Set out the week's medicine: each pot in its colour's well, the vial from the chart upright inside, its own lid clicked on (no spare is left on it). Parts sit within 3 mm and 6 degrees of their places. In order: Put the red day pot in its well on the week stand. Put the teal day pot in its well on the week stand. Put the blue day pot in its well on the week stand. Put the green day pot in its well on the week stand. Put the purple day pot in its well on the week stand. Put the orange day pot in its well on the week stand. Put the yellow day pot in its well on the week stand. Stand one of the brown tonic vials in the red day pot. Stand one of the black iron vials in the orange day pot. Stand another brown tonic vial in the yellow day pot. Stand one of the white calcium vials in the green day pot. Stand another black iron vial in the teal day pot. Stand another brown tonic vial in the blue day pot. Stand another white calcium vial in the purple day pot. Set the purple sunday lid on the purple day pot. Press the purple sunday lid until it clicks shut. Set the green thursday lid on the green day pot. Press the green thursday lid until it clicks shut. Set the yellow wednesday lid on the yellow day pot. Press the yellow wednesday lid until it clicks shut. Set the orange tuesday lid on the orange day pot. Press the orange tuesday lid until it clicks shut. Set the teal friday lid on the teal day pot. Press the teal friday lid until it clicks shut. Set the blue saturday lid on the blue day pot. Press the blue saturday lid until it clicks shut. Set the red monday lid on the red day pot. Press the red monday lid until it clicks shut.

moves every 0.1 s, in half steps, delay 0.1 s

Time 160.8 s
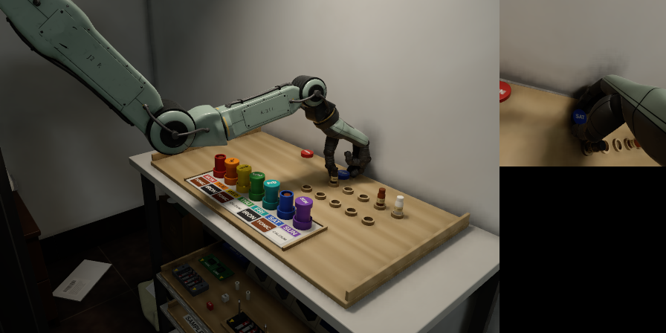C525 R565625507500600500597500522035t520528650i531582650m508582650r487549580e459578460

R500492500t500503499i499499500m500494500
R498474498500498500500t500508498i499496499m500499499
R491446490500496500500t501512497i499493498m500497498r500500498
R480424476502494500500t501517496i499491497m499495497r500500496
R463428455500492500500
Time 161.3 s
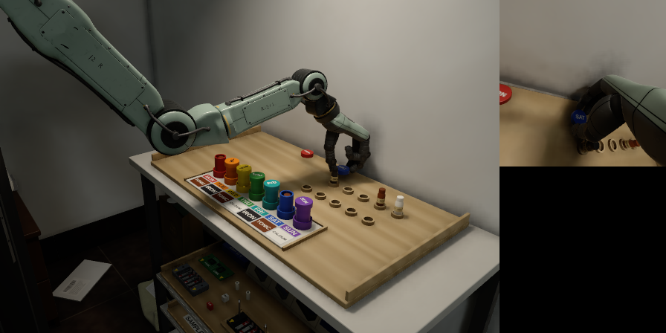C525 R564619506500600500597500524031t519529649i531579651m508579650r487549579e458578460

R449440438500490500500t501515497i499492498m500494498r500500497
R438458428500492502500r500500497
R433474423498492502500
R431488421498490502500r500500497
R432494419498492502500
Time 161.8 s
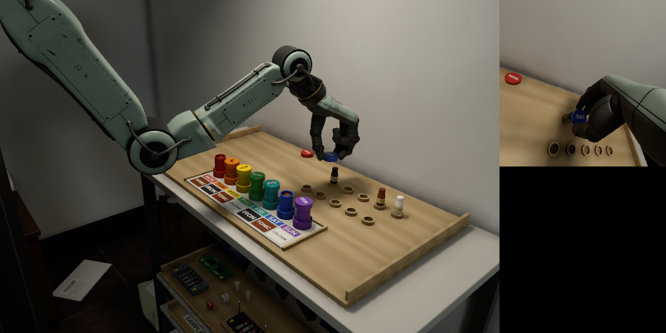C525 R550605489501600500595499531030t519530649i531579650m508579650r487549573e449586450

R432498417498492502500r500501497
R432500419500492502500
R430504419500492502500r500501497
R433506423498492502500
R446508436498492502500
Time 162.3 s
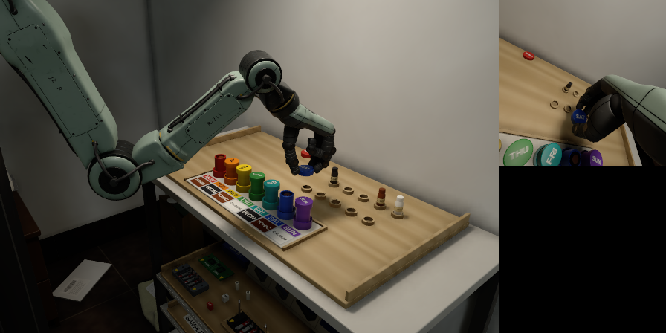C525 R532604467501600501592499538030t519530649i531579650m508579650r487550569e433594439

R461512454498494502500t502515497r500502499
R475514471
R486514485
R496510493
R499508496
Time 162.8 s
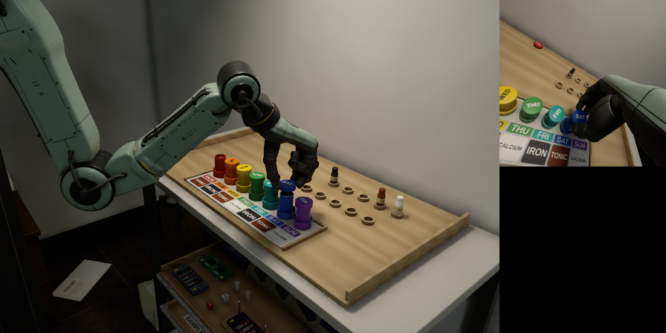C525 R522607455501600500591499542030t519530649i531579650m508579650r487552567e424596435

R500504498500498502500
hold
R500500500500500500500
hold
hold
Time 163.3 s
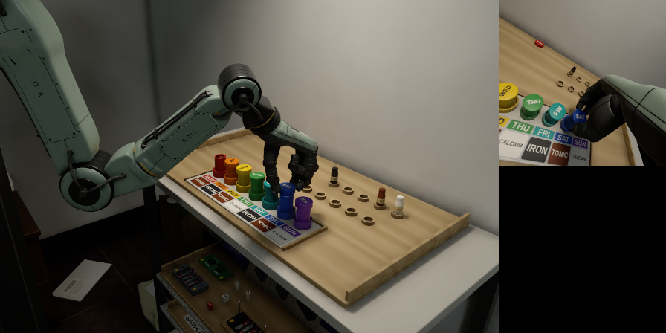C525 R522608455500600500590500543030t519530649i531579650m508579650r487552567e424596435

R500504502
R500510502
R500516502
R500516502
R500510500
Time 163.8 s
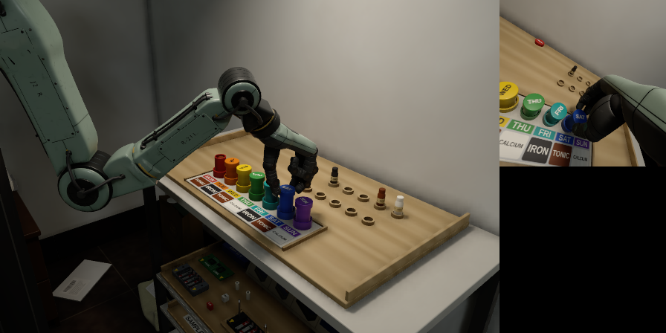C525 R522610455500600500590500543030t519530649i531579650m508579650r487552567e423597435

hold
hold
Rt502511498i499494499m500495498
R500500500t501504499i500498499m500498499
Rt500499500i500501500m500501500
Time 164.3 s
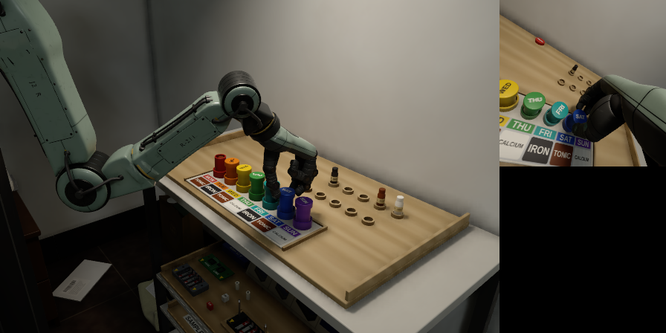C525 R522611455500600500590500543030t520530649i531579650m508579650r487552567e422597435

hold
R500498500i500501500m500501500
R502494500t500499500i500501500m500501500
R504484501t500497500i500503500m500503500
R509478504t500494500i499507500m500507500r500498503
R529484512i499507500m500507500r500497507
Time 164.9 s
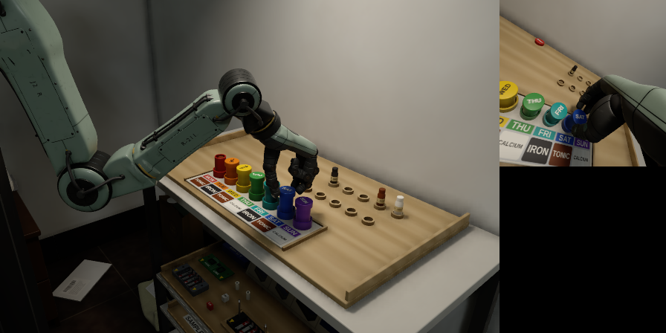C525 R523610455500600500590500543036t519527649i532582650m508582650r487552567e424596435

R549492516r500497508
R542500513t500500499r500499507
R522508507r500500505
R505522503500500498500r500500503
R500530500
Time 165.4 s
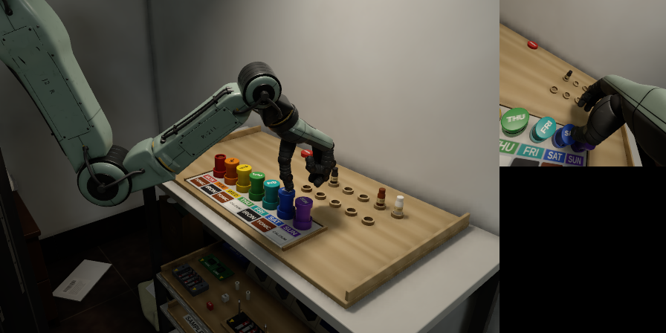C525 R531608458499600500590501543046t519523649i531589650m508589650r487549578e432594436

R498532500r500500501
Rt500500501
R500530500
Rt501500502
R498528498
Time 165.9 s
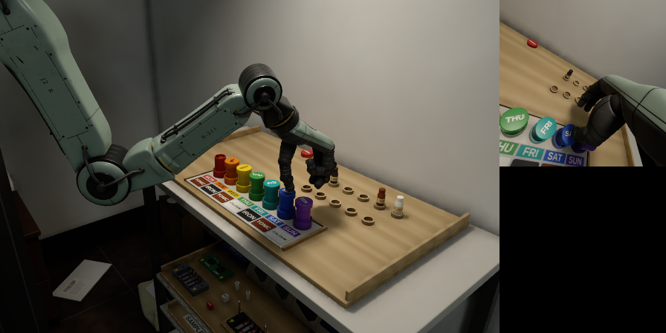C525 R531609459499600499590501543047t519523648i531589650m508589650r487549580e432594437

R498516500
R500502500
R500494500
R499488504
R499486515
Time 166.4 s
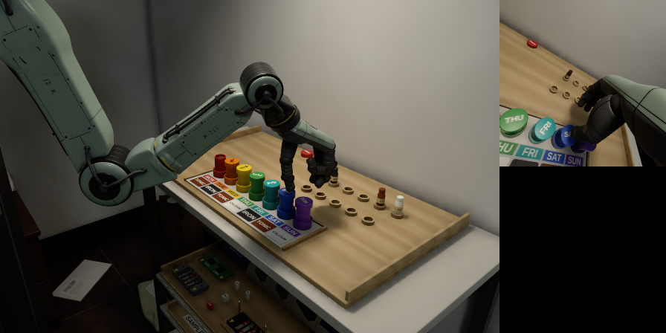C525 R532608459499600499590501543046t520523650i531589650m508589650r487549580e433594437

R502490526t500500499
R504498528
R505502521
R503502512
hold
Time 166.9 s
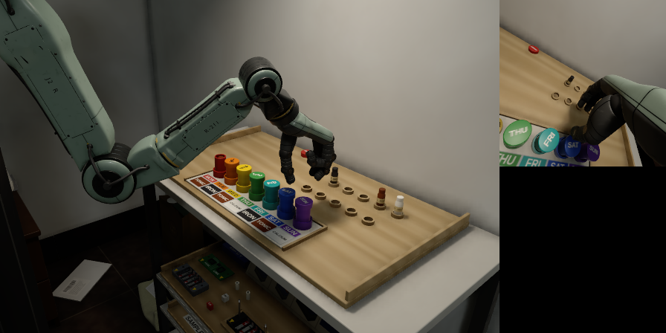C525 R532607464500600500590500543046t520524649i531589650m508589650r487549580e434594438

R500500500
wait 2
Rt500496501i499505501m499495497
Rt499485502i496517502m498479485
Rt500476501i493528500m499466462
Rt501474499i493524498m500473452
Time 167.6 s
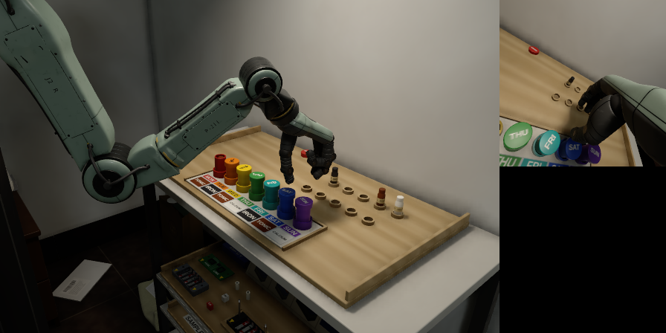C525 R532607465500600500590500543052t519517650i529597652m507579644r487549580e434594438

Rt500478497i493517496m502488461
Rm501497483
Rm500499493
Rm500500496
R500500502t500506501i500498500
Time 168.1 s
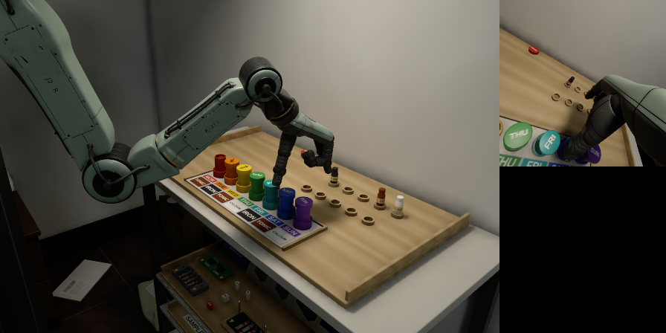C525 R532607465500600500590500543081t519488648i520624649m508552593r487549580e434594438

R503496512500504500500t500509501i500495501
R506492525500508500500t500511501i500493501
R510492551500516500500t500510500i500491501
R513494577500524500500t500511500i500490500
R517496593500528500500t500511500i500490500
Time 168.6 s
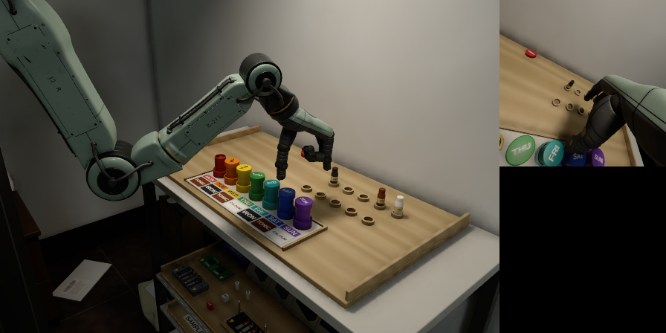C525 R533606471500600500593500536065t519500649i520616650m508552589r487549580e435593441

R518496598500530500500t500511500i500490500
R518498598500530498500t500511500i500490500
R518500598500530498500t500510500i500490500
R518500598500530500500t500509500i500490500
R518498598502530500500t500498500i500499500
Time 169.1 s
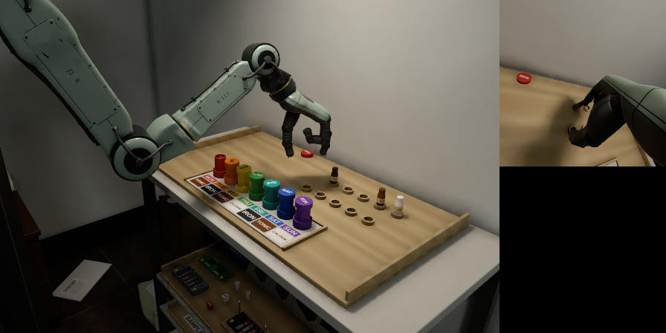C525 R538605498500600500600500509039t519517649i520599650m508552589r487549580e441589455

R518502598502528498500t500502500i500496500m500500499r500500499
R518506596500528498500t500499500i500499500m500501500r500499500
R517512593500528500500t500504500i500495500m500500501
R516518589502528500500t500501500i500498500m500500501r500500501
R513528575502526498500i499500500
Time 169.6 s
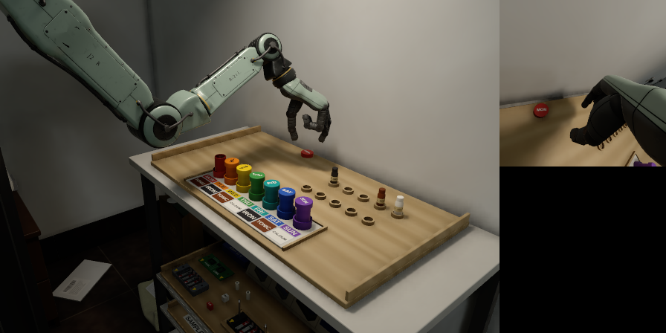C525 R542606525500600500598500481034t519520649i520593650m508553589r487548579e450578474

R510536561500522498500t500502500i500498500
R510540551500520500500t500504500i500496500m500500499r500500499
R508542537502518500500t500501500i500498500m500500499r500500499
R504540519502514500500t500503500i500497500
R500530508502510500500t500499500i499500500m500500501
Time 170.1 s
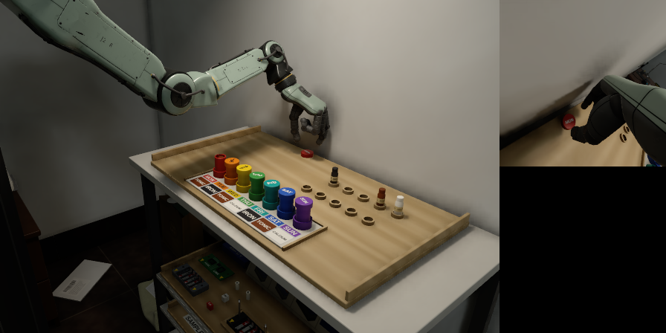C525 R545615541500600499592500461028t519523649i520589650m508552589r487548580e455565489

R498518502502506500500r500500501
R500510500t500499500i500501500
R502506500500502500500
hold
hold
